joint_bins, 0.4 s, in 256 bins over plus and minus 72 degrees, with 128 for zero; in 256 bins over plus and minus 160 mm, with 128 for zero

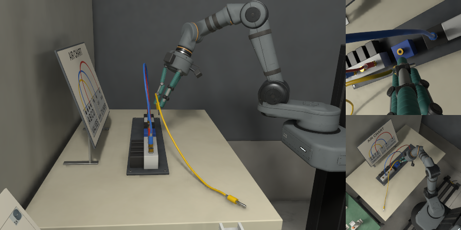R joints 29 -2 13 103 15 61 -75, 609 -148 154, 42 25 -88, 29 -95 -13, 17. Torso joints 683. Camera 680 992 442, -10 -95 -28, -99 10 3

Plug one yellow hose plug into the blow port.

133 128 134 143 174 117 104 0 128
